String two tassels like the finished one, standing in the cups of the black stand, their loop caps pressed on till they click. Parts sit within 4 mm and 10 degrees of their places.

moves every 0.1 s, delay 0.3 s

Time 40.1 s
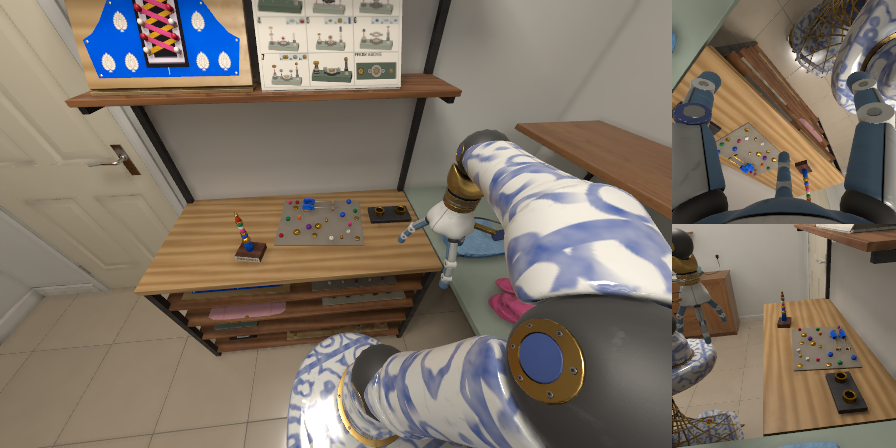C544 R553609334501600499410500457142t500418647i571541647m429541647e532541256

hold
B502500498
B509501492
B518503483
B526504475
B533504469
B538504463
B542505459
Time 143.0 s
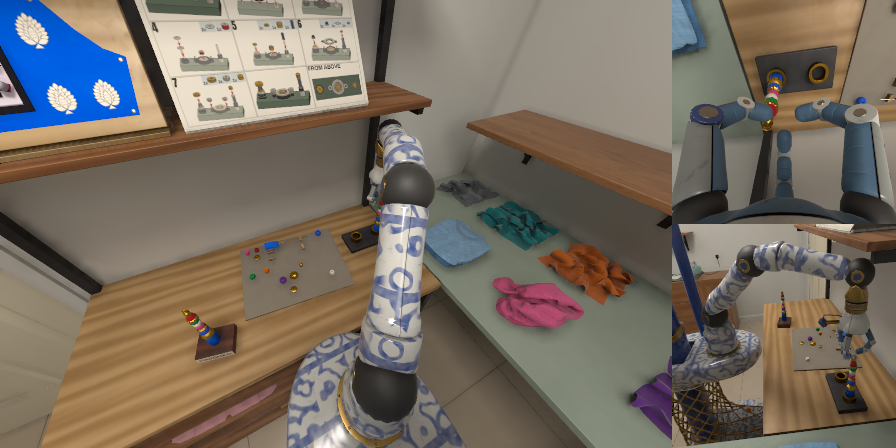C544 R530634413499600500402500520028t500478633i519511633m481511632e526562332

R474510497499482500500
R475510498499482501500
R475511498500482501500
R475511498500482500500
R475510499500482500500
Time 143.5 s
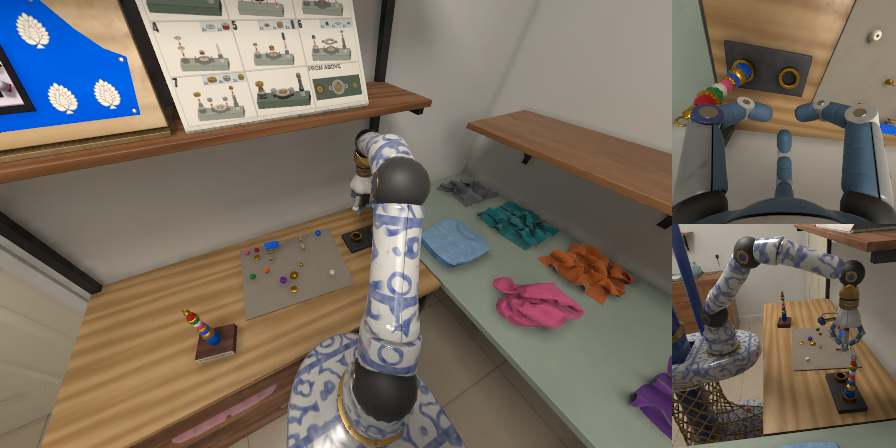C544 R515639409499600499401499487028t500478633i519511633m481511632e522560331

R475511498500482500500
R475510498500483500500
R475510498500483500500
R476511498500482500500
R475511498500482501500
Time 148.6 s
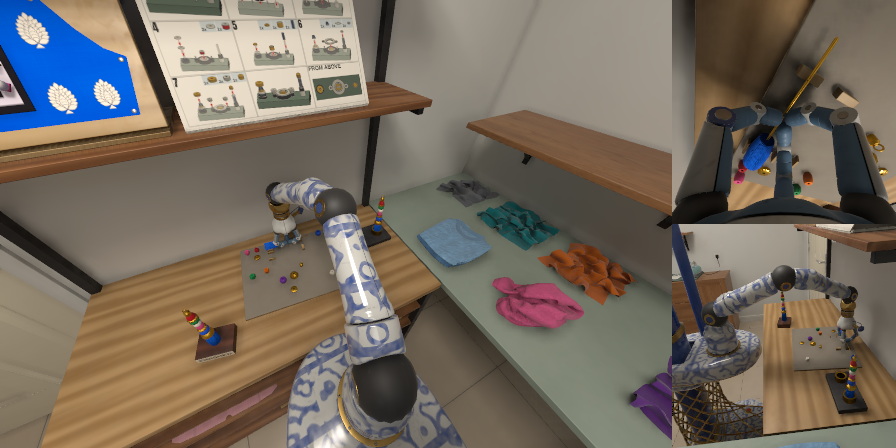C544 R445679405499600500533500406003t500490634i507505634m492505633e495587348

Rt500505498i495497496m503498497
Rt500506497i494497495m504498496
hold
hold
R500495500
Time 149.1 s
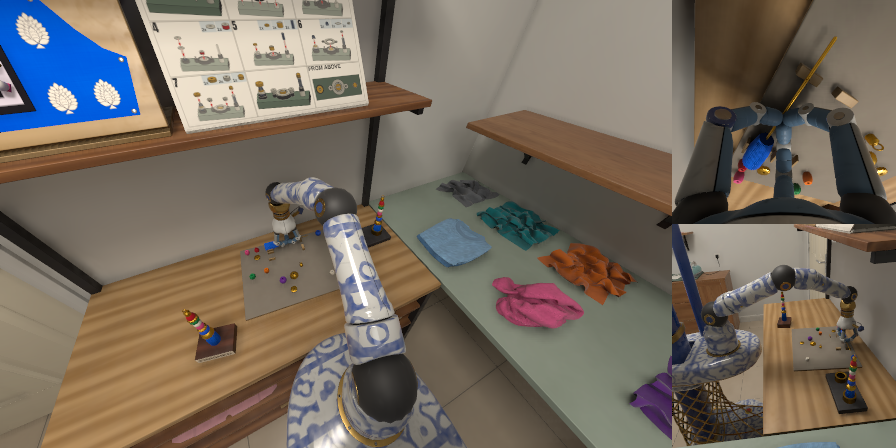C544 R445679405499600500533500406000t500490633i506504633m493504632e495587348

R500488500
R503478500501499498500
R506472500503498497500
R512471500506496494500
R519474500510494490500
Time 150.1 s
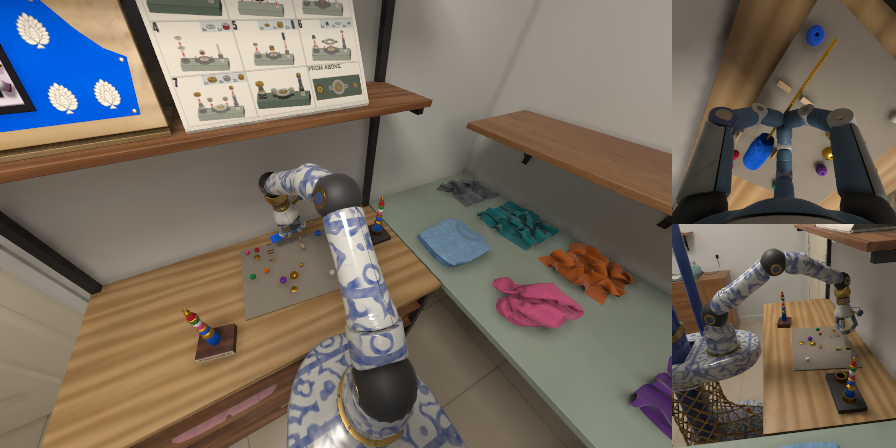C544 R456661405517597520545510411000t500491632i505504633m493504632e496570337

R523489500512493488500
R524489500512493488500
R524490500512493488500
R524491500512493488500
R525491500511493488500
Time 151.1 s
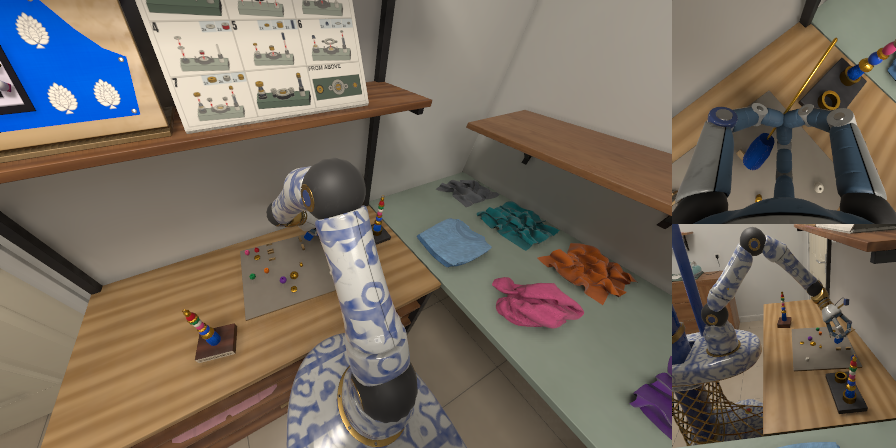C544 R483649407540563566574520436000t500491632i505504633m493504632e494554319

R527496501512493488500
R527496501512493488500
R527497501512493489500
R527498501512493489500
R526500501512493488500
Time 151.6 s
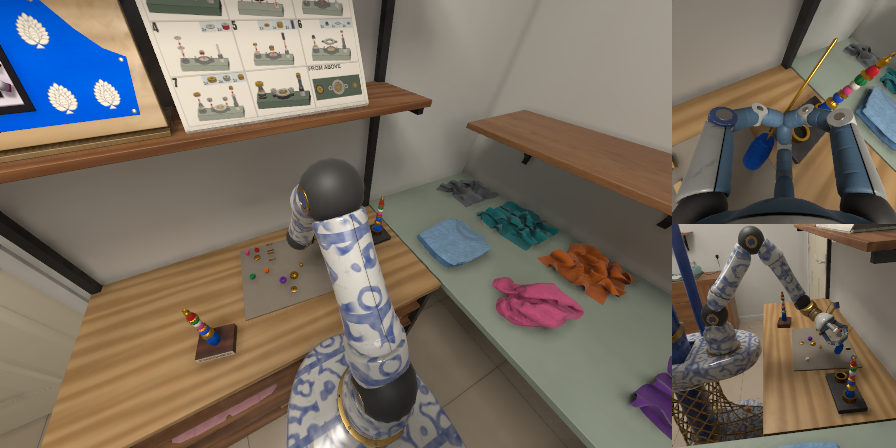C544 R498646408541536584586516451000t500491632i505504633m493504632e493554319

R525503501512493488500e501520525
R524507501512493489500
R520509501510494491500
R514509501508496493500t500504498
R508505500505498496500t500505497i494496495m505497496
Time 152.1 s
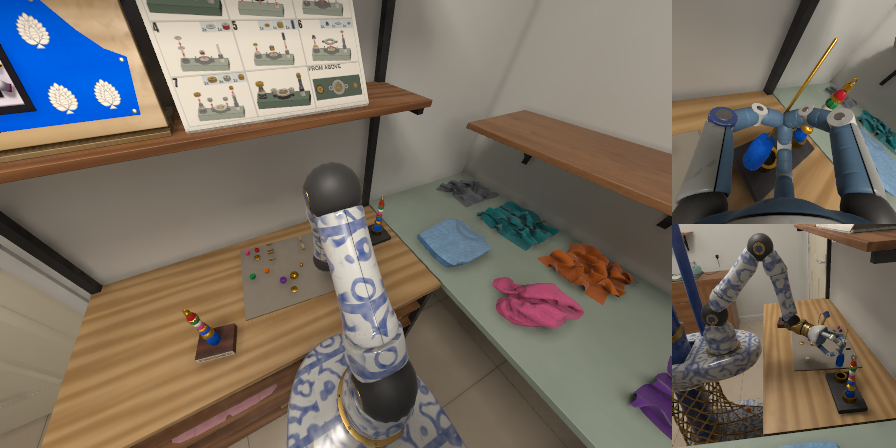C544 R512646409533508594594506466000t500491632i505504633m493504632e494562330

hold
Rt500506497i493495494m506496495
Rt500506496i492495493m507495494
R500500500t500507496i491494493m508495494
R500501500502500498500i491494492m508495493
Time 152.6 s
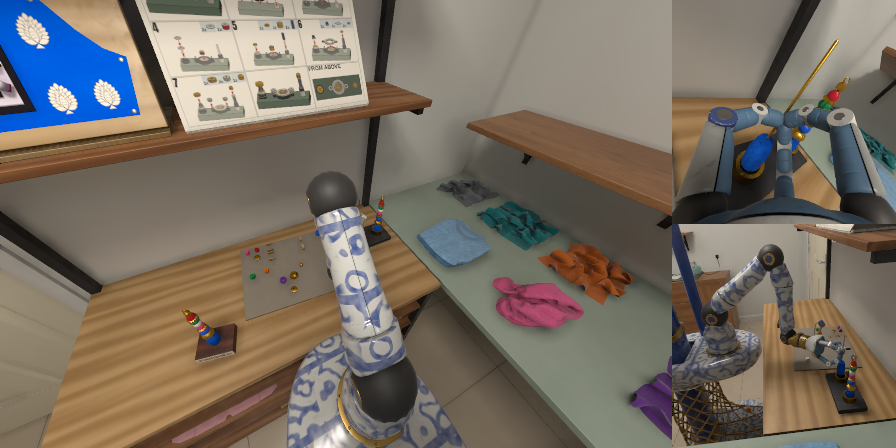C544 R515649409530499595595503470000t500491632i505504633m493505632e493569336

R500503499503500497500
R500505499502500498500
R500505500501500499500
R500505500
R500505500
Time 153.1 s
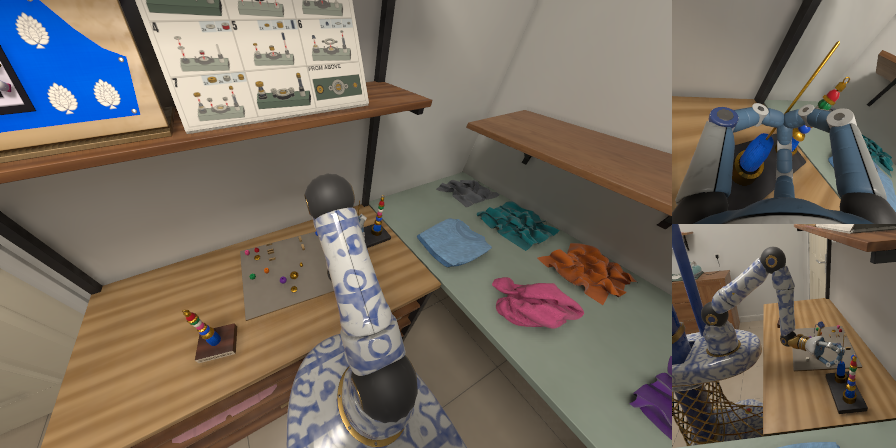C544 R516650409530495595595501470000t500492632i505504633m493505632e492572338

R500505500
R500506500
R500505500
R500505500
R500505500
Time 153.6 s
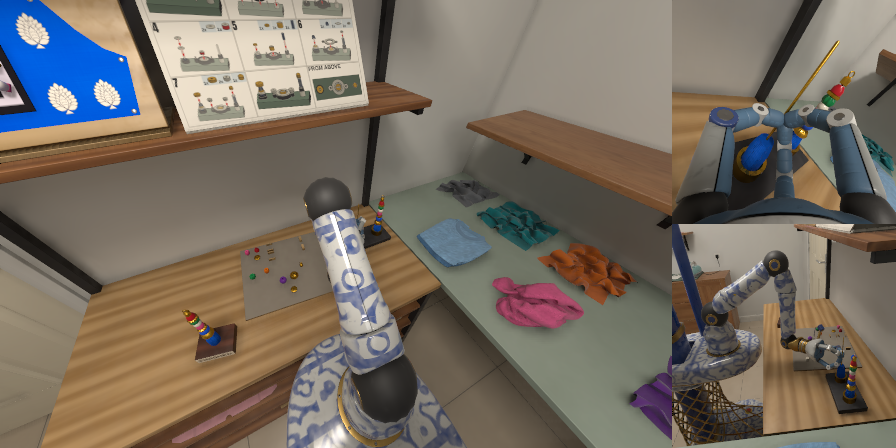C544 R515653409530495595595501470000t500492632i505504633m493505632e491575340

R500505500
R500504500
R500503500
R500503499
R500503499
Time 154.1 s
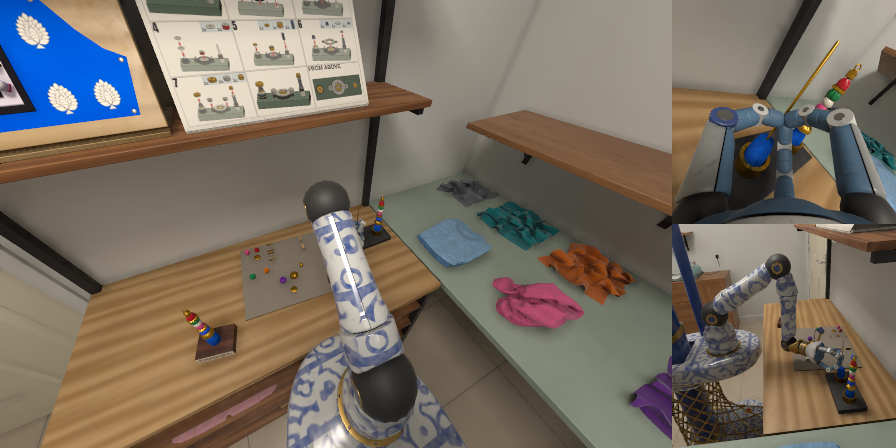C544 R515656409530495595595501470000t500492632i505504633m493505632e490578341

R500500500
hold
hold
hold
hold
hold
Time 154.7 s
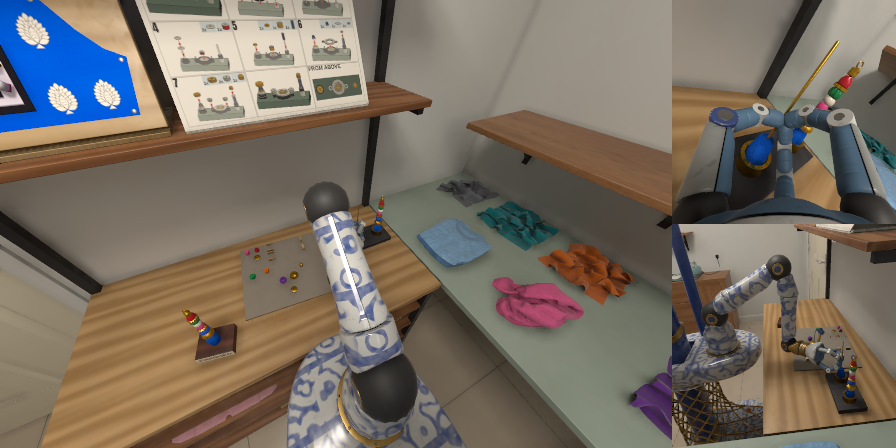C544 R516656409530495595595501470000t500492632i505504633m493505632e490579342

hold
Rt500505496i493495493m506495494
Rt500499498i500498497m501499497
Rt500494500i507502500m495502500
Rt500493501i509504501m493503501
Rt500493502i507504501
Rt500497501
Rt500499500
hold
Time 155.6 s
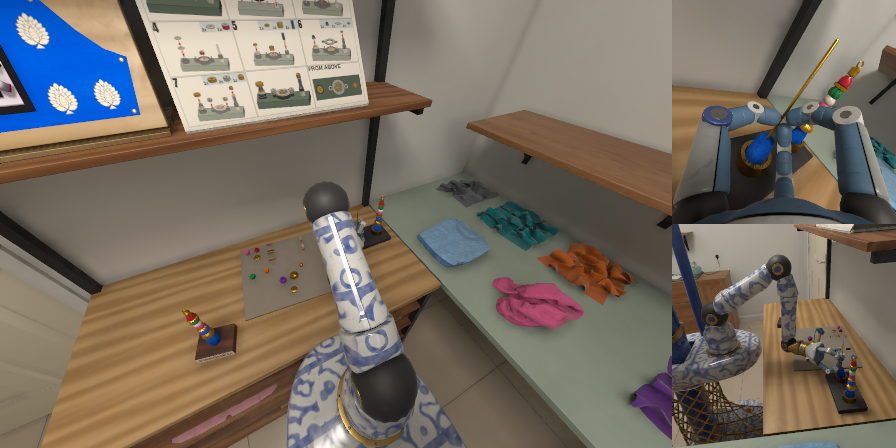C544 R515656409530495595595501470013t500485633i512507633m488507633e490579342

hold
R500499499
R498496492
R494494484t500498500i502501500m498501500
R488493478501504504500t500492500i507504500m493504500
R485493476501508509500t500487502i511506500m489507500
R483497481500511512500t500489501
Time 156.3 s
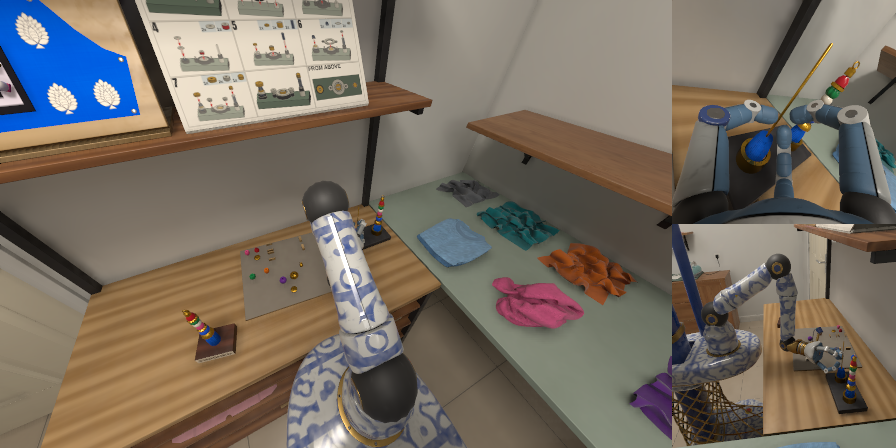C544 R514655404531495595595502470018t500483633i514508633m486508633e489577340

R484501487500512513500t500494500
R485503491501513513500
R485503492501513514500t500500499e499495495
R485503493500513514500e501495496
R486503494500513514500
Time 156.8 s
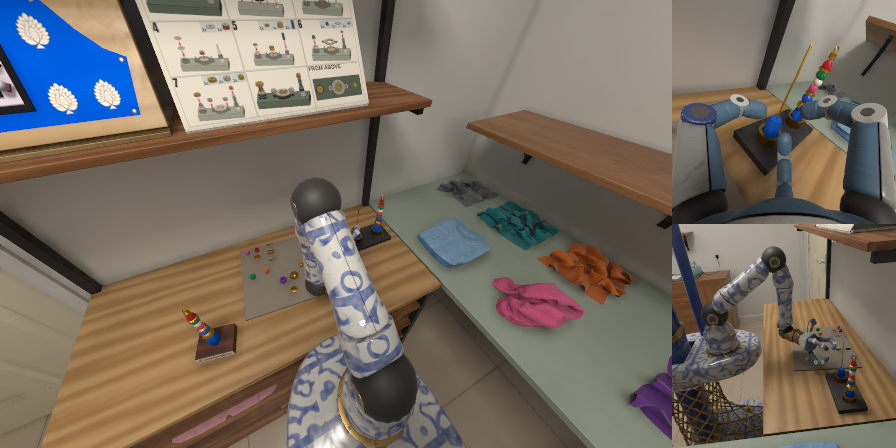C544 R505654395550504586584523450041t500471633i525514633m475515633e485572335

R485503493500513514500
R485503493500513514500
R486503493500512514500
R486503493500512514500
R486503493500513513500
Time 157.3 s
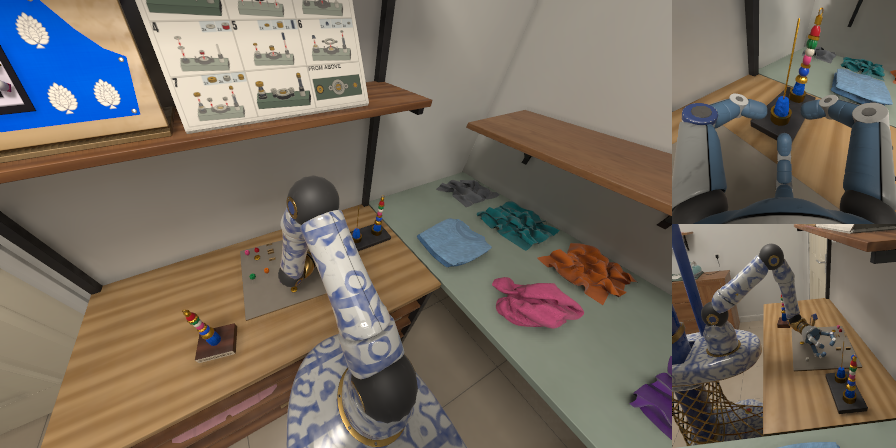C544 R498657391567520572560543432042t500471633i525514633m475515633e485569332

R486503494500513514500
R486503494500513514500
R486503493500513514500
R487503493500512514500
R487503493500512513500
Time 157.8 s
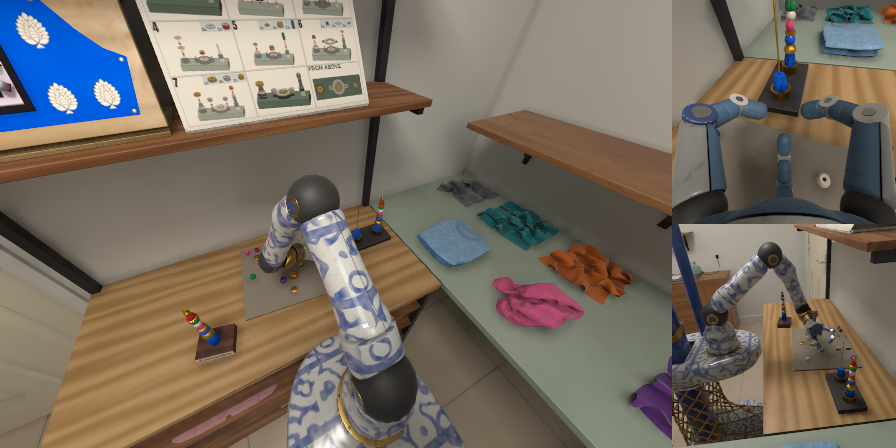C544 R491659387574537556532554422042t500471633i525514633m475515633e485568331

R487503493500513513500
R487503493500513514500e508499503
R487503493501512514500
R488503494500512514500
R487503493500513514500
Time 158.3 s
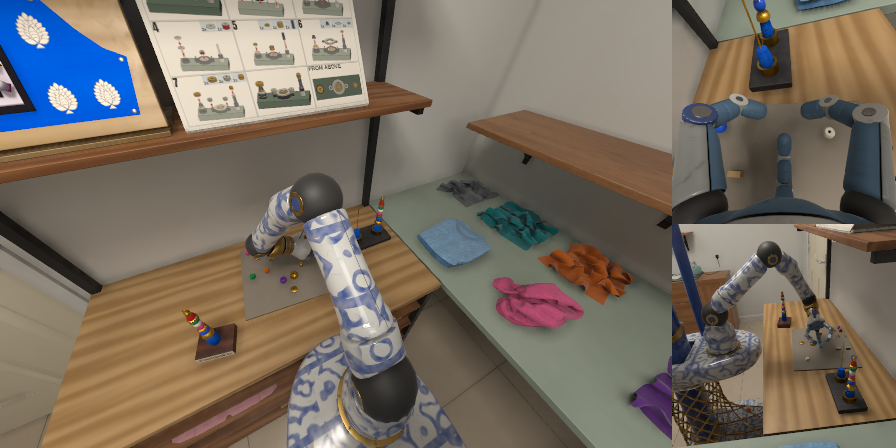C544 R484661382573557538498558418042t500471633i525514633m475515633e488567332

R487503493500513514500
R487503493500513514500
R487503493500513514500
R488503493500512514500
R488504493500512514500
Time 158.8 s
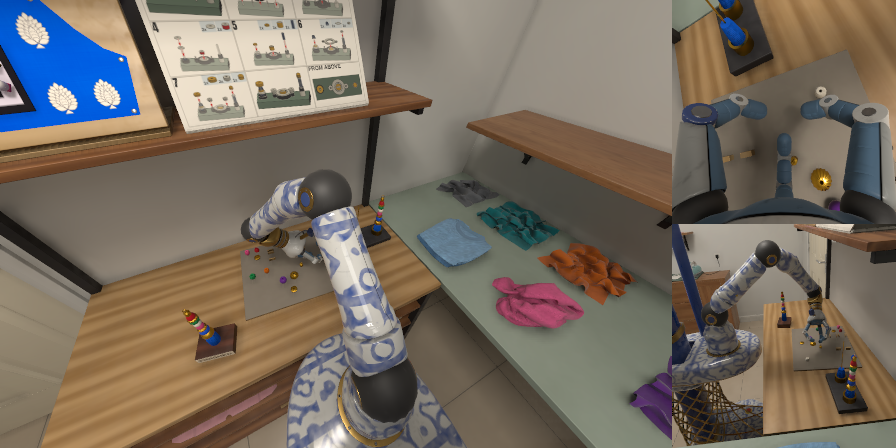C544 R476663378563575521463553424042t500471633i525514633m475515633e491566332

R488504493500513514500
R488504493500513514500
R488504493500512514500
R488504493500512514500
R488505493500513514500
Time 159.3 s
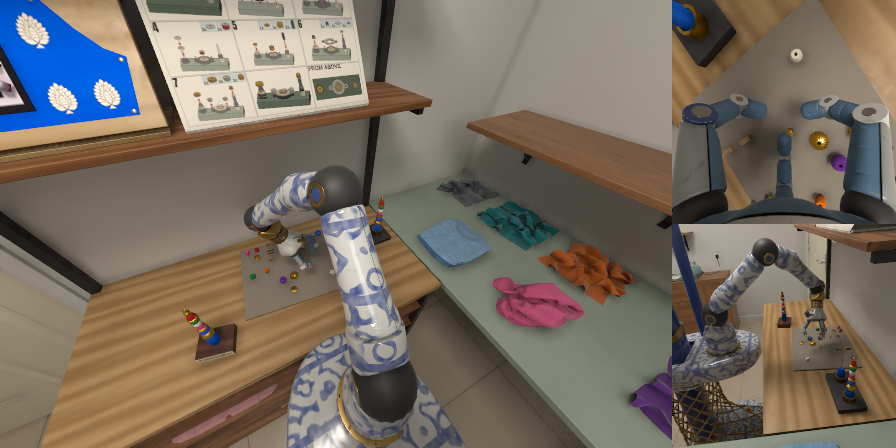C544 R469666373545589509434540437042t500471633i525514633m475515633e496563331

R488505493500513515500
R489506492500512515500
R490507493500512514500
R490507494500512513500
R491506494500511512500
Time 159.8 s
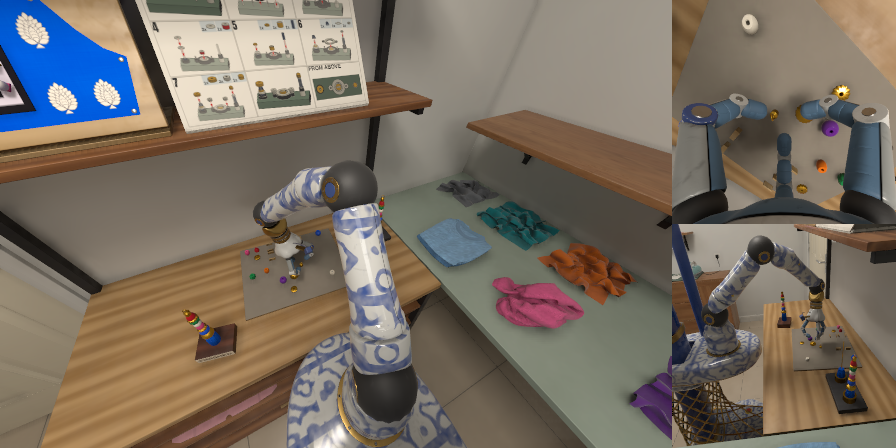C544 R460670369518598501411517458042t500471633i525514633m475515633e502560330

R493505495500509510500
R496504497500506507500e509500501
R497502498e506501502
R499500499500501501500
hold
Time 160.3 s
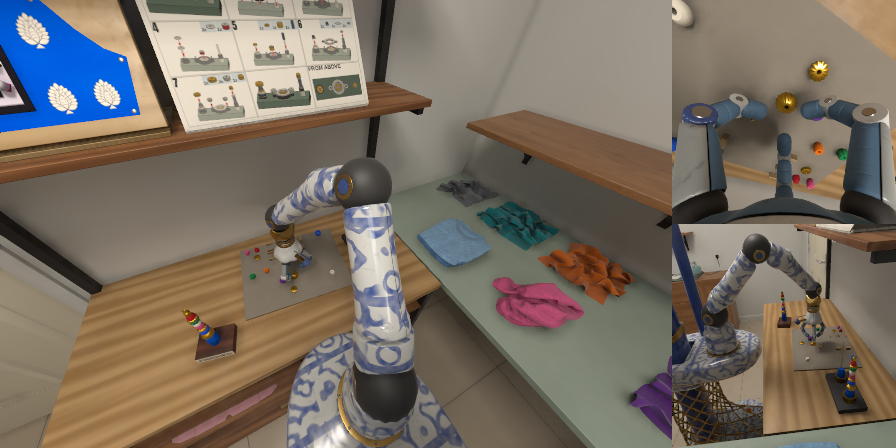C544 R456672366501600500404501473042t500471633i525514633m475515633e508559330

hold
R501505500
R501511500
R500514500
R500514500t500504500i497499500m503498500
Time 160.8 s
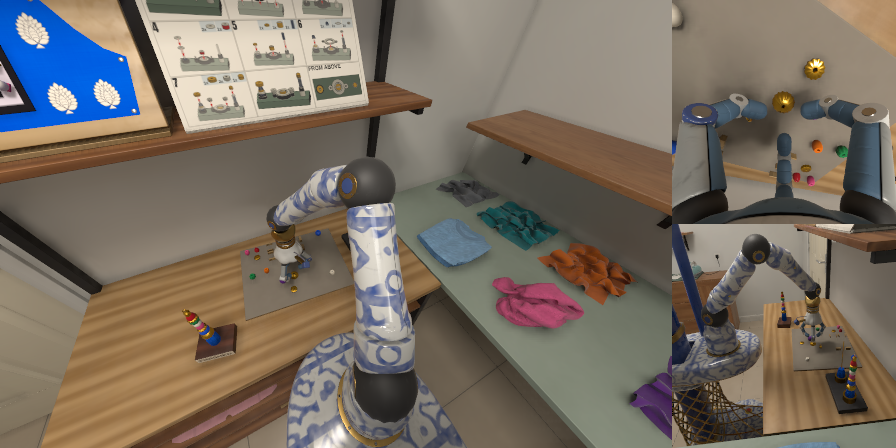C544 R456673366500600500404500473042t500471633i525514633m475515633e508560330

R500514500t500506500i495497500m505497500
R501511500
R500506499t500504500i495497500m505497500
R500502499i495497500m505497500
Rt500503500i495497500m505497500
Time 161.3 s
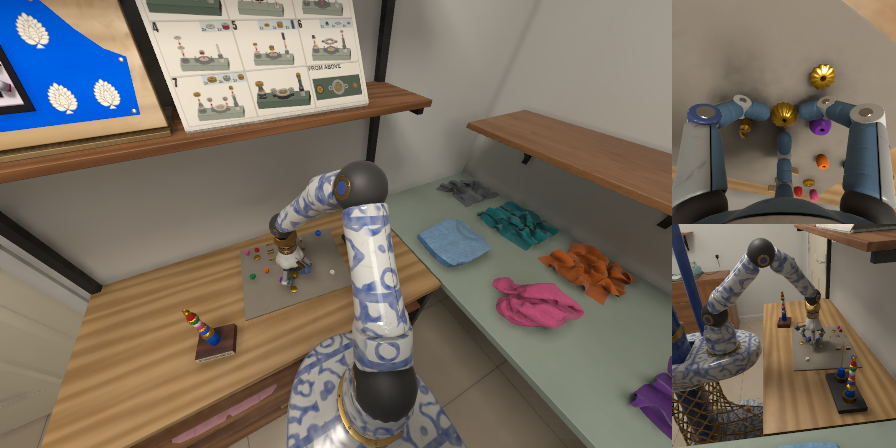C544 R456681366500600500404500473031t500477633i521512633m479512633e506563334

Rt500503500i495497500m505497500
Rt500500499i498499499m502499499
Rt500502498i496498497m504497497
R500499500t500502497i495497495m505497495
R500493500i495498496m505497496
R501485501i495498497
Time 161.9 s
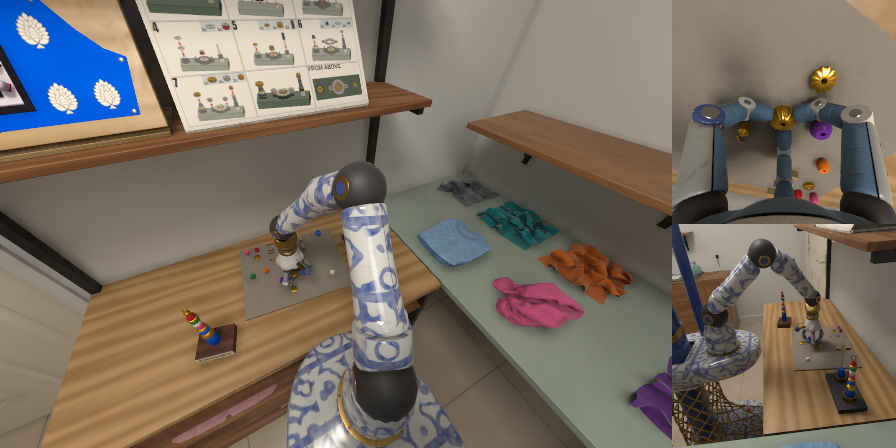C544 R456681366500600500404500473025t500478633i517510633m483510634e506563334

R505474504500501500500
R511464509500504500500
R520463516500508500500
R528466523500511500500
R533467526499512500500
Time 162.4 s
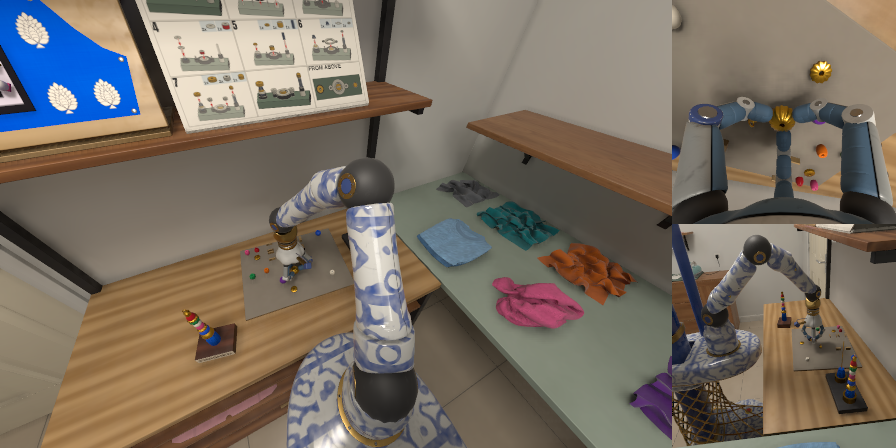C544 R458670368500600500403500476025t500478632i517509632m483510633e510558329

R534467527500512500500
R533468527500513500500
R533469527500513500500
R533468527500513500500
R533468526500513499500
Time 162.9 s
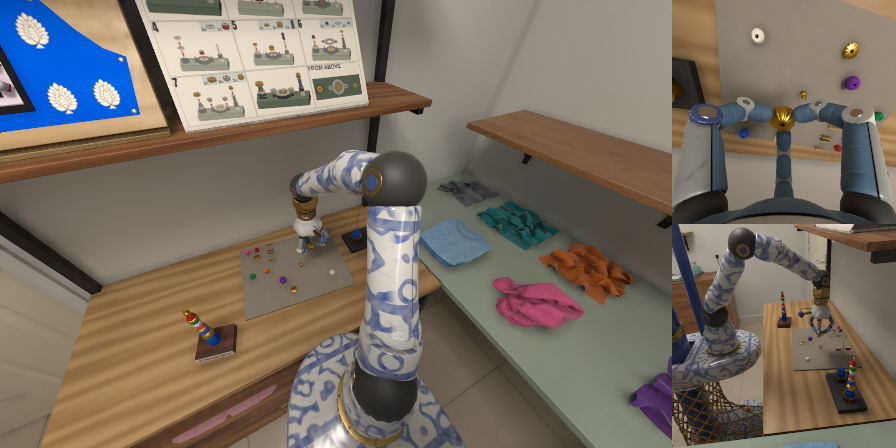C544 R478650383499600500400499501025t500478632i517509632m483510633e519553323

R533471527500512499500
R534474528500512500500
R535481528500513500500e512509511
R536488528500512499500
R535494528500511499500
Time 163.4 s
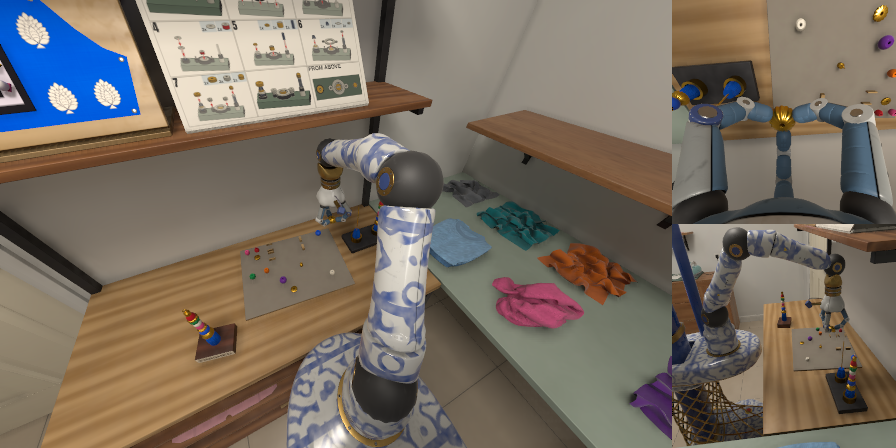C544 R496634398499600499403499525025t500478632i517509632m483510633e524554323

R532498526500510500500t500503499i496497498
R526500521501508500500
R518501514501506499500
R508500507
R502500502
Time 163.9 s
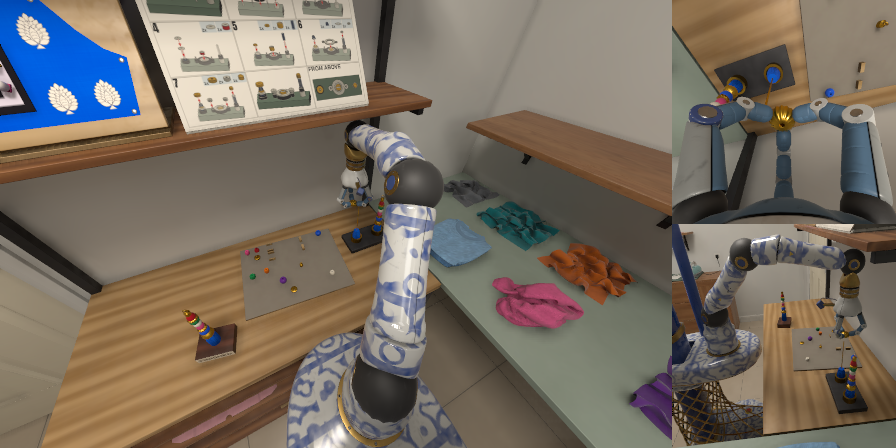C544 R513632411499600499410499543025t500477632i517509633m483510633e529562331

hold
hold
hold
R500500498
R501501496
R501501495
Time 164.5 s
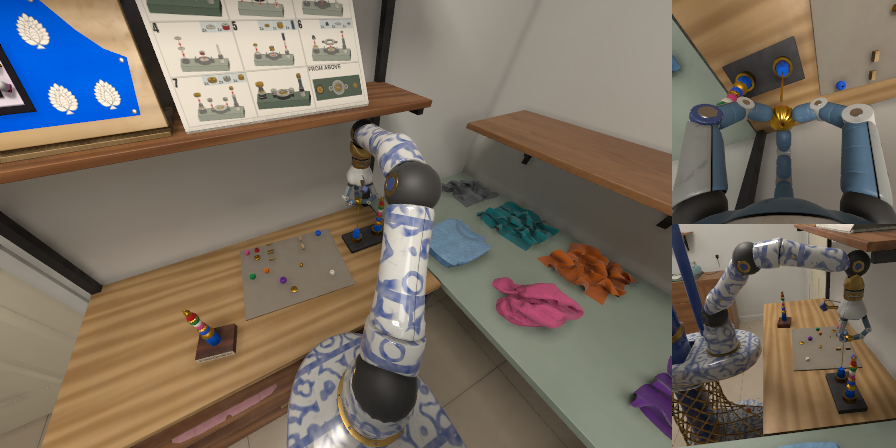C544 R515632412500600500410500544025t500477633i517509633m483510633e529563333

R500500495
R500500496
R501501495
R501501495
R501500495
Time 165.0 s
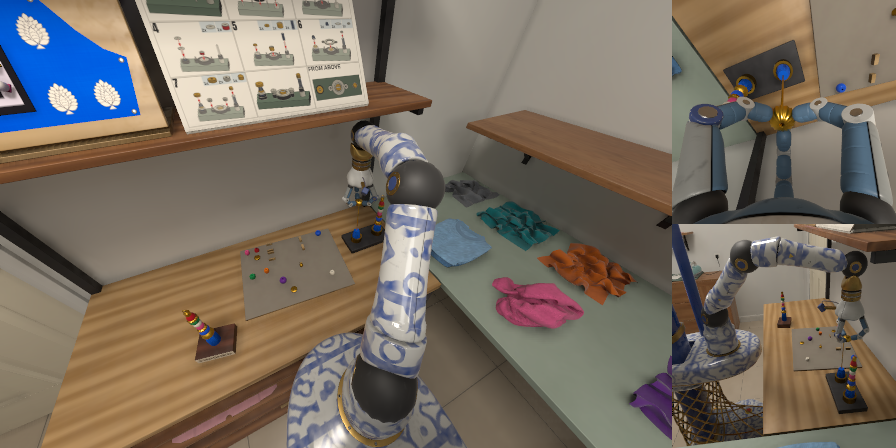C544 R515632410500600500410500544025t500477633i517509633m483510633e530561330

R500501497
R500503500
R500504500
R500504500
R500504500
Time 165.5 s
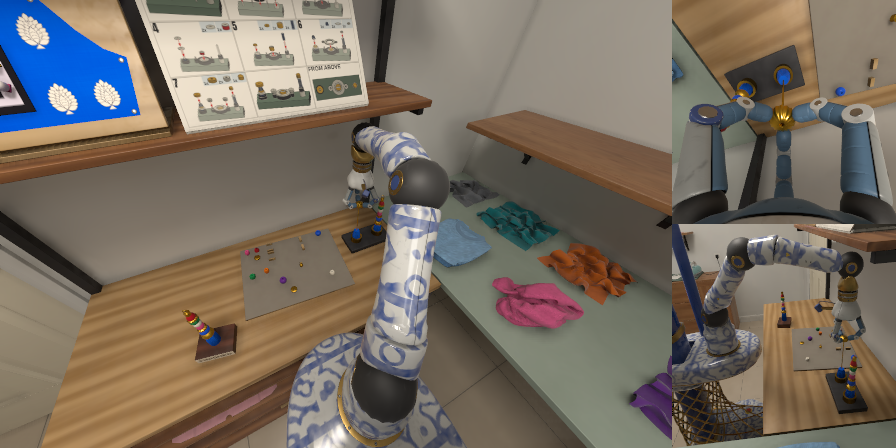C544 R515633408500600500410500544025t500477633i517509633m483510633e530560329

R500505500m504497497
hold
hold
R500500500
hold
